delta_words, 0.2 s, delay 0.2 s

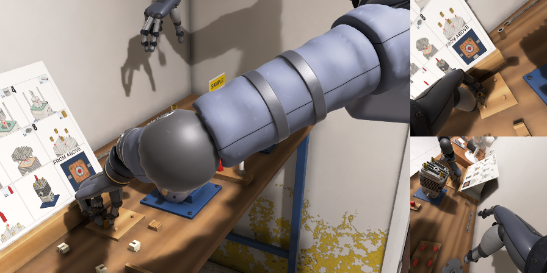R -114 288 1237, 0 100 0, -69 0 -73, 96, tips 15 -12 123, 24 104 125, 7 106 125, -10 40 66, -21 39 59. L -215 552 784, 0 100 0, 90 0 -43, 5, tips 15 -36 124, 24 -55 126, 6 -56 125, -10 -41 58, -21 -40 53. Base. Camera 1380, -1 42 91, 100 1 0

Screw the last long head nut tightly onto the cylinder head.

R right 0t500500500i500502499m500500500r500500500l500500500 L right 2 up 24 away 2 ccw 1 close 5t501493498i499505498m500503499r500499498l500499498 B500500500
